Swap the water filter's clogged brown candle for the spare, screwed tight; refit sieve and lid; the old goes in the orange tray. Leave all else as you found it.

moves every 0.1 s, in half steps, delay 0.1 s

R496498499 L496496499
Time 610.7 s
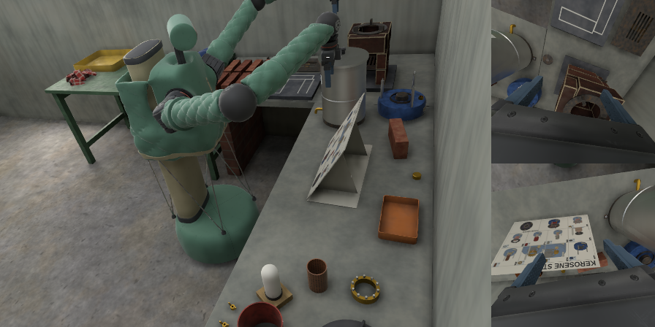C536 R560663590500600500528500596110e471627502 L600648750500600500528500596110e497625816

E491502
E467507
E433513
E400519
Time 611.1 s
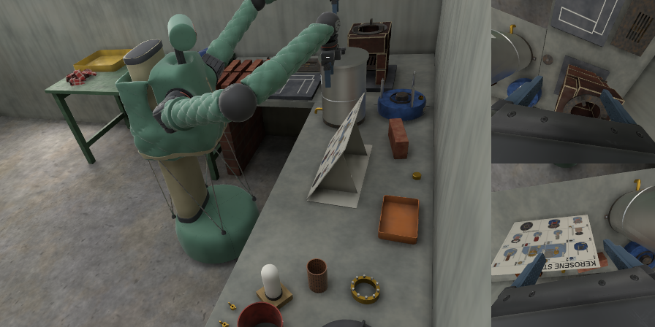C536 R560663590500600500528500596110e471627502 L600648750500600500528500596110e497625816

E377524
R498496498 E368526
E376525
E399520
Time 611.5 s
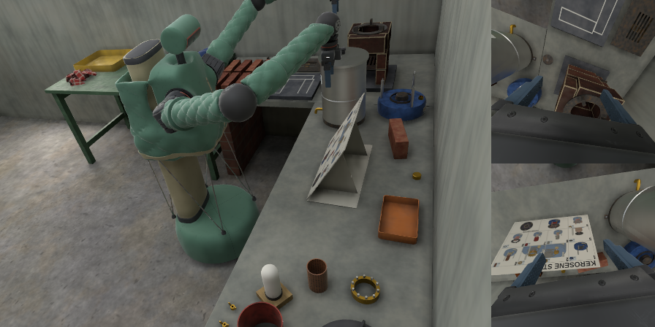C536 R560663590500600500528500596110e471627502 L600648750500600500528500596110e497625816

E434513
hold
hold
hold
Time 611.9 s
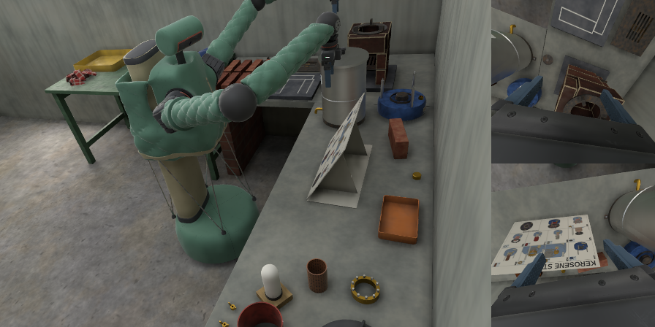C536 R560663590500600500528500596110e471627502 L600648750500600500528500596110e497625816

hold
hold
hold
R504494515500506500460
R511490532500516500460
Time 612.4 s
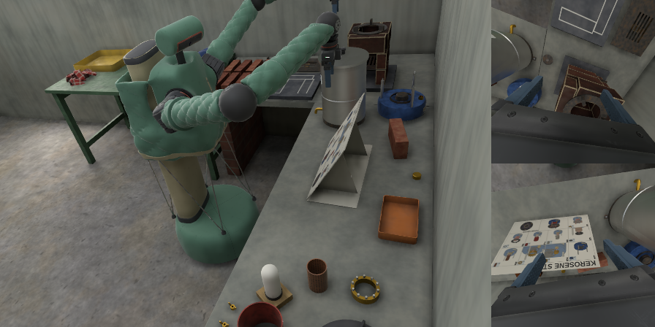C536 R561663591500600500530500595104e471627503 L600648750500600500528500596110e496625816

R521486554500526500460
R527482570502532499477e551478562
R531478582502534499500e554472572
R532476586499538498500
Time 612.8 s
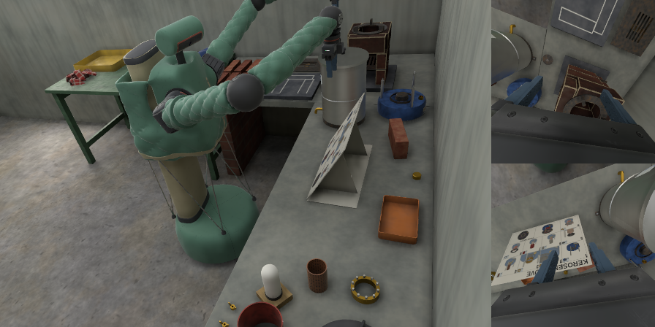C536 R566660605500600500550500587059e479621514 L600648750500600500528500596110e496625816

R532478586499538498500
R533478585502536499500
R535476584502536499500e550478587
R533476585500536500500e547476593
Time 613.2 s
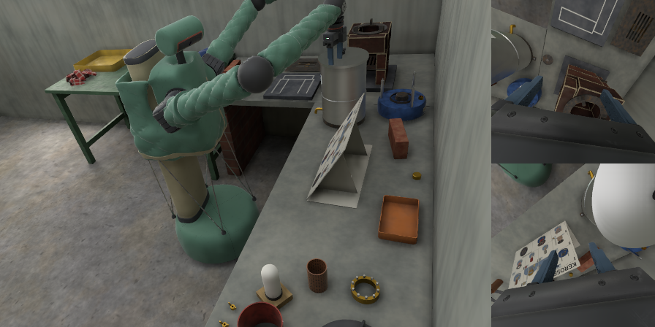C536 R573656621500600500569500572059e487617526 L600648750500600500528500596110e497625816

R532476586500536500500e546480595
R532480586502536499500e545486597
R533478585500536497500
R532476583500536497500
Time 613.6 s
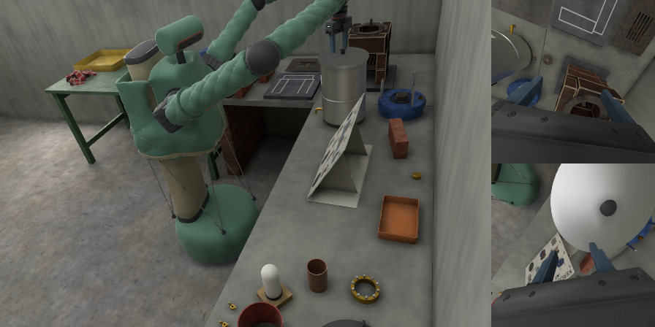C536 R582651642500600500588500548059e496610549 L600648750500600500528500596110e497625816

R529478576500536500500
R525482566500534500500
R519486553500528497500
R513488538500520497500
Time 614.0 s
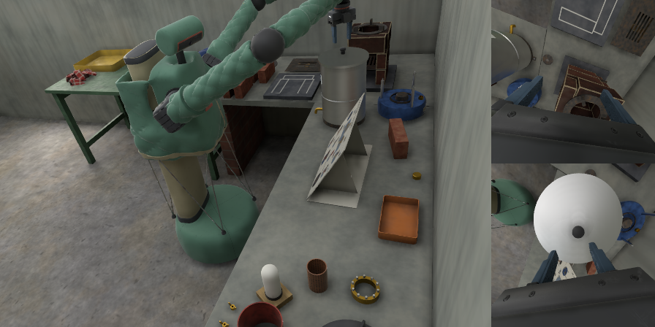C536 R588648657500600500597500526059e500607565 L600648750500600500528500596110e497625816

R506492518502510499500
R500494507
R499496498500500500500 L498496497
hold
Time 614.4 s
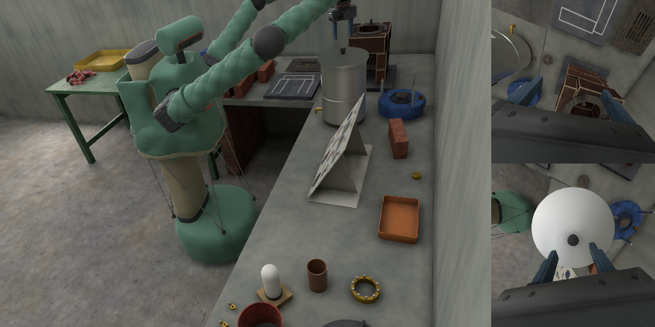C536 R589647660500600500598500521059e501607568 L600648750500600500528500596110e497625816

hold
hold
hold
hold
R493494498
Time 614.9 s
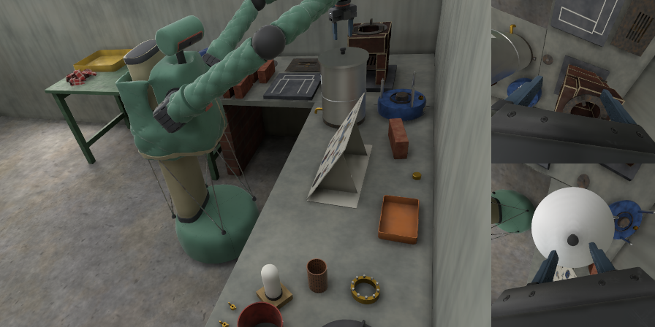C536 R589647660500600500598500521059e501607569 L600648750500600500528500596110e497625816

hold
R495494496
hold
hold
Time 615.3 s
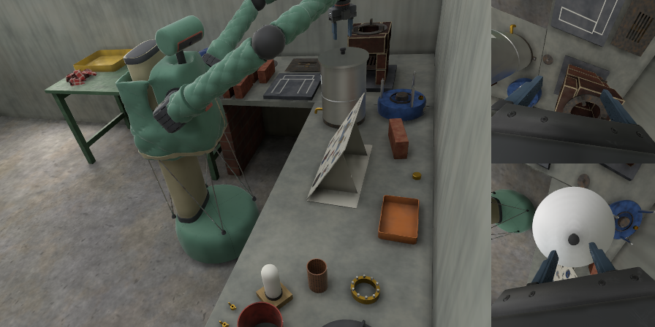C536 R589647660500600500598500521059e501607568 L600648750500600500528500596110e497625816

R497500500
R497518500
R497538500e516522508
R498558497e518528504
R498564497
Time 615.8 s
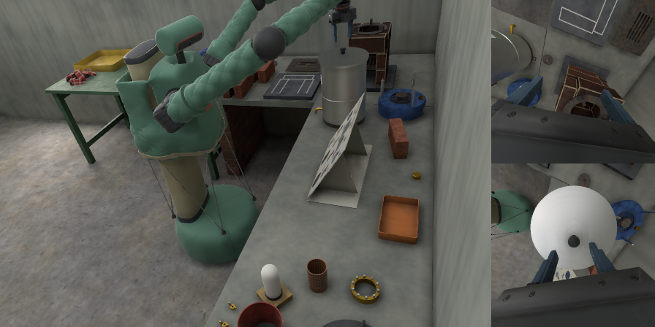C536 R589651660500600500598500522059e502608567 L600648750500600500528500596110e497625816

R496560498
R497542500
R497520500
R497506500
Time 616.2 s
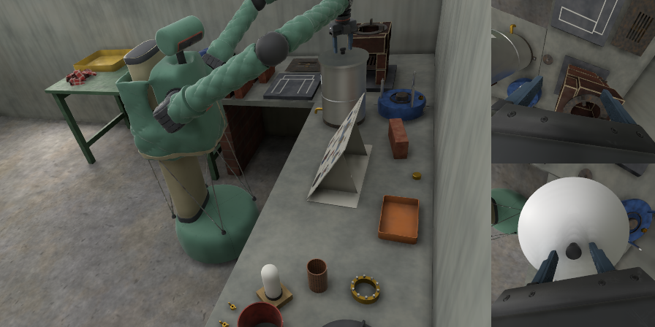C536 R589663660500600500598500521059e503613565 L600648750500600500528500596110e497625816

hold
R496498498500500500460
R496498498500500500460
R498498497500500500460
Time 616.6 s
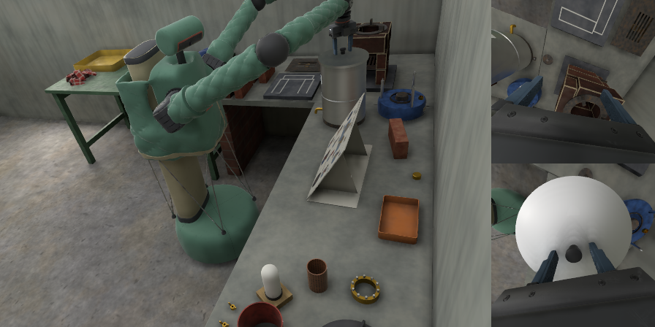C536 R589665660500600500598500521047e504613565 L600648750500600500528500596110e497625816

R499498498500500500464
hold
hold
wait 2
R496476498
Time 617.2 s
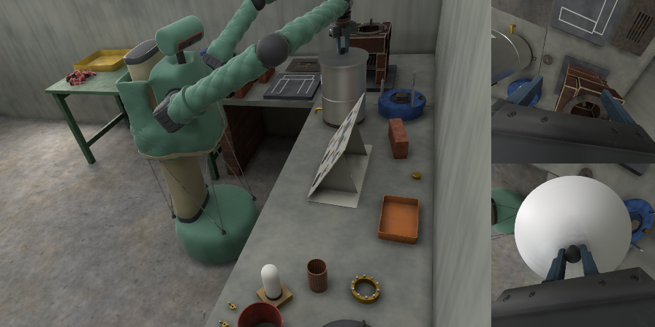C536 R589665660500600500598500521027e504613565 L600648750500600500528500596110e497625816

R492456496
R474444479499502498500
R455446459499506498500
R435452436502510499500e464474442
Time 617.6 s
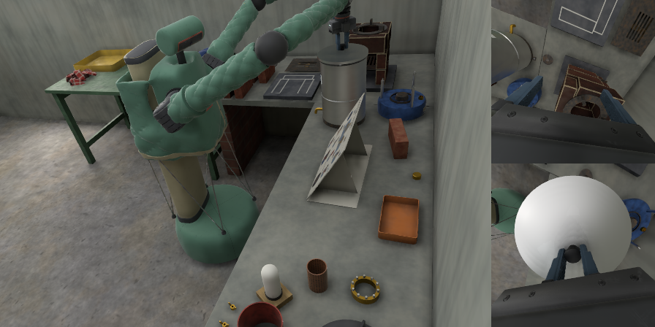C536 R586657657500600499598500520027e499608561 L601648750500600500528500596110e497625816

R424464425501512502500e458478427
R421472414501516502500e453482420
R423480413500520500500e450488420
R424484415500522500500e447492422
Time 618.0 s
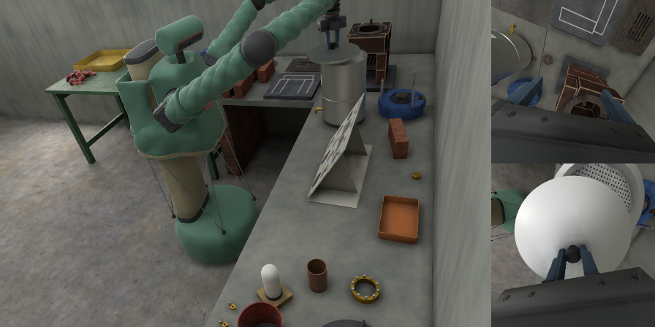C536 R573651643500600500599500512027e490604546 L600647750500600500528500596110e497624816

R423488410498522501500e443494420
R427490409500522503500e443498423
R429494408501522502500e441504424
R430496405500522500500e437506425
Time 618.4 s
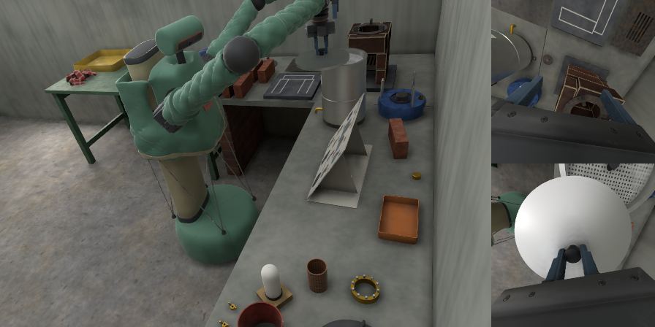C536 R558649625500600500600500496027e476601528 L600648750500600500528500596110e497625816

R430498403500522500500e432510426
R434500405500522500500e434514432
R434502402500524500500e431518431
R436504401498522501500e430522433
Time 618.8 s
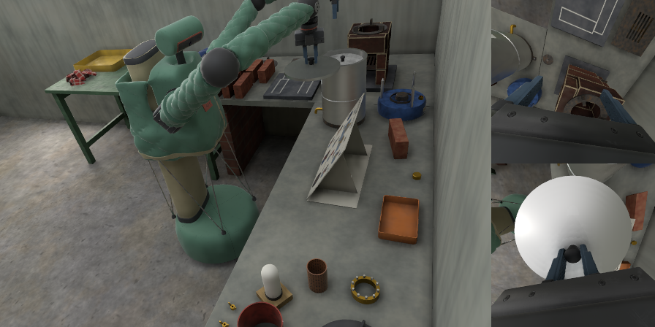C536 R542650603501600500598499478027e455603506 L600648750500600500528500596110e497625816

R437506402500522503500e432526436
R440510403501522502500e429530438
R443512403500522500500e427534439
R444516397500522500500e424540442
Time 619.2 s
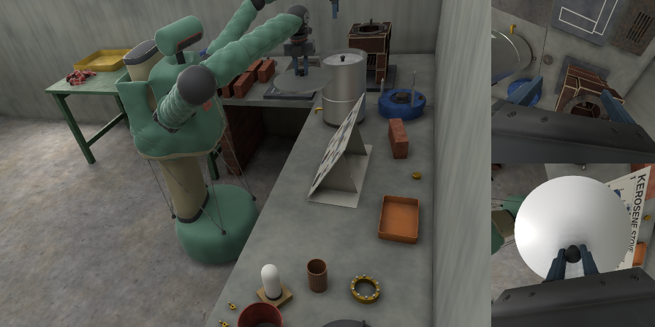C536 R530652582500600500593500463027e437608492 L600648750500600500528500596110e497625816

R443518397500522500500e425542446
R447520399500522500500e427546449
R449520401500522500500e430550453
R451526401498522501500e431552457
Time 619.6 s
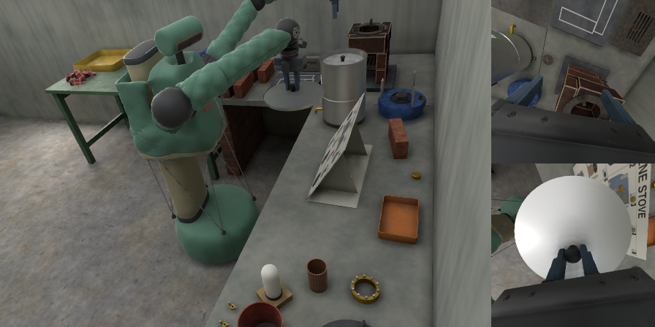C536 R520656564500600500586500450027e423616483 L600647750500600500528500596110e497625816

R453528400498522501500e431554461
R455532399500522500500e430558463
R456534398500522500500e432562466 L496496495500500500460
R457540399500522500500e436564471 L493498478500500500460
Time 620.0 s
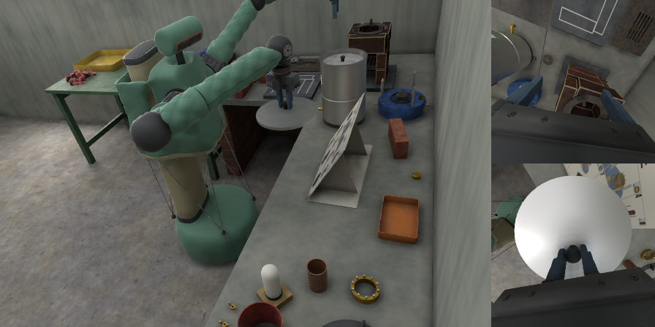C536 R511663543500600500577500436027e406627473 L600648750500600500528500596110e497625816

R461544404500522500500e439564475 L492502456500500500460
R463548403500522500500e443562480 L488504427502500499477
R467554405498522501500e447562482 L485506404
R468560407497522500500e446562485 L483508390
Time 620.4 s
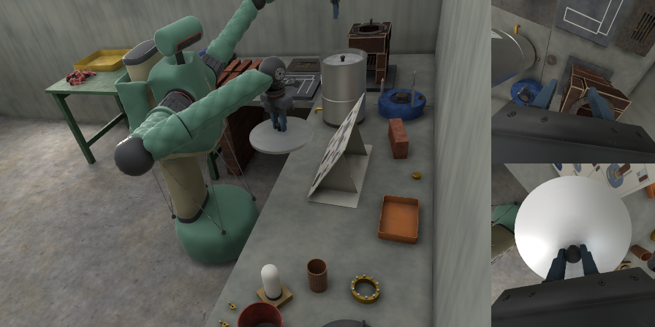C536 R502674519500600500564500423027e387645467 L599649739500600501528499596059e500621811

R470564413499520498500e453558490 L483508390
R473566418500522500500 L483510390
R476574421500522500500 L482510389e542468439
R479578428500522500500 L484508392e539468436
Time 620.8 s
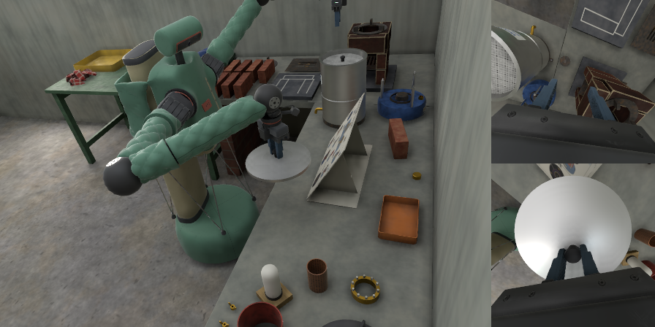C536 R496689501500600500551500414027e376659465 L596651715500600501528499596059e507615801

R481584434499522498500 L483510390e540468433
R485590444499522498500 L484510392e540470430
R489598451498520501500 L483510390e542472426
R491600462498518501500 L486510394497500500500e541476425
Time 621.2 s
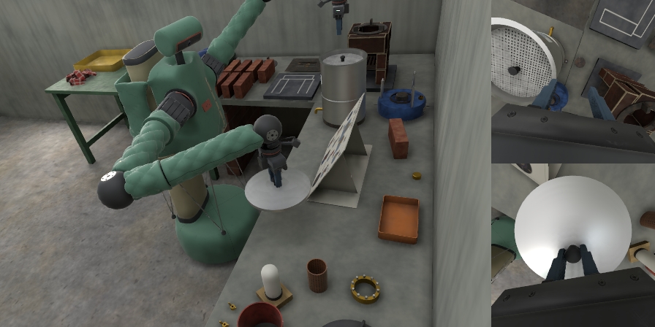C536 R493706488500600500538500408027e370667465 L593653694500600501528499596059e512609791

R493600470499516498500 L485510396e540476420
R494600482499510498500 L485508399e537478420
R496592491500506500500 L485506409e535482424
R499574498 L489504431e529488436
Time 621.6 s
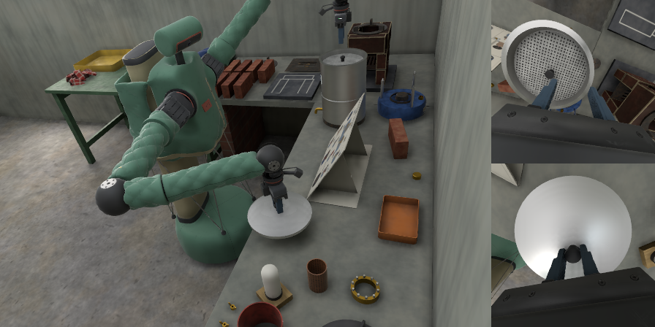C536 R492731481500600500528500404027e366673465 L590656669500600500528499596059e520603774

R498556501 L491504452e525494449
R500530503e514506495 L495502474
R500510503
hold
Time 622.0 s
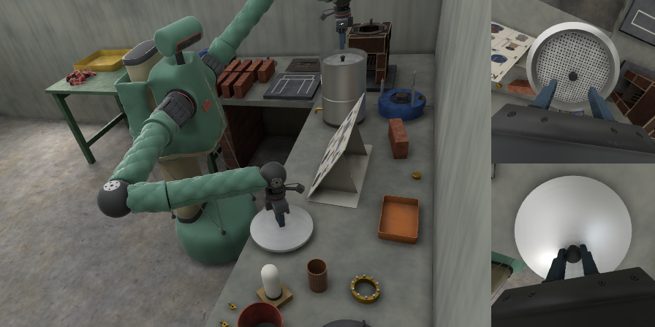C536 R492741480500600500527500404027e367674465 L589657659500600500528500596059e522601768

R500494503
hold
R498496501 L498498501
hold
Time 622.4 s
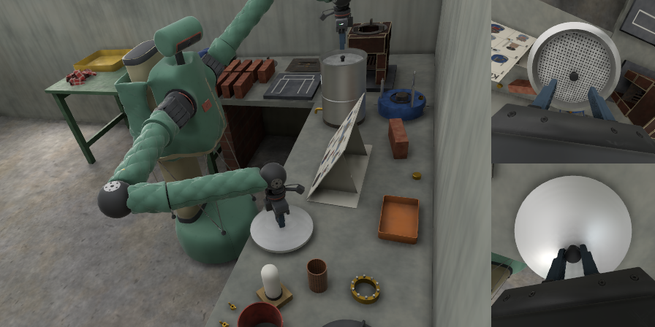C536 R492742481500600500527500404027e367674465 L589657659500600500528500596059e522601768

hold
R500494503 L496496505
R500494507 L496494505
hold
L498496504
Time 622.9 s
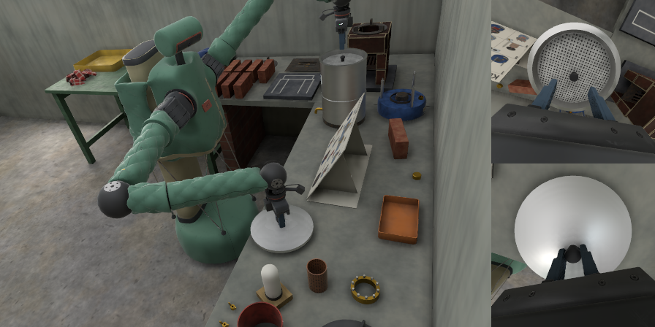C536 R492742481500600500527500404027e367674465 L589657660500600500528500596059e522601768

L498498504
hold
L498504504
R501500502 L499520506
R501504502 L501540504
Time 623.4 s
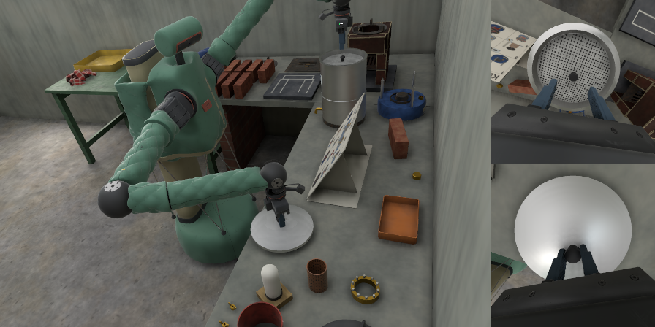C536 R492742481500600500527500404027e367674465 L589657660500600500528500596059e522602769

R501506502 L501556504e518518491
R500504500 L500562503e520518490
R498504501 L498554504e518518491
R498504501 L498538504500500500500
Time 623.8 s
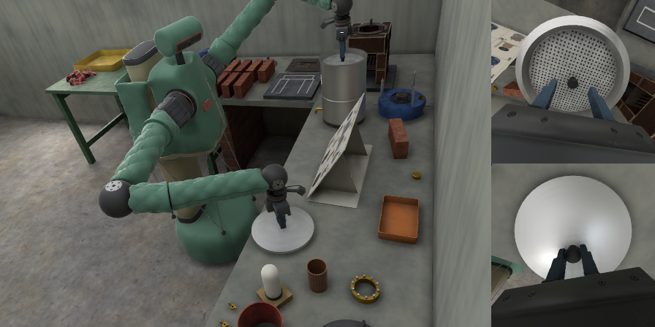C536 R492744481500600500527500404027e368674465 L589670660500600500528500596059e525606770

L498516504
R500498503 L497506502
R500498503499500498533 L497500502500500500460
L500498503500500500460
